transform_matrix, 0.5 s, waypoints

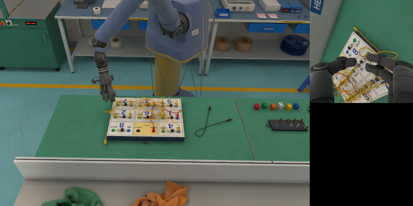R 212 -939 165, 47 -20 -86, -85 15 -50, 22, tips 0 -23 159, 15 22 160, -15 21 160. Base. Camera 1166 -1551 1194, -50 53 -68, 71 70 2
matrix: -0.227 -0.853 0.470 0.212 -0.968 0.147 -0.202 -0.939 0.103 -0.501 -0.859 0.165; gripper: 0.022; thumb: 0.000 -0.023 0.159; index: 0.015 0.022 0.160; middle: -0.015 0.021 0.160
base: 0.000 0.000 0.000

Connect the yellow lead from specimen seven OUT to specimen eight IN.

matrix: -0.829 -0.383 0.407 0.257 -0.505 0.826 -0.250 -1.000 -0.241 -0.412 -0.879 0.165; thumb: 0.000 -0.023 0.158
base: 0.000 0.000 0.001
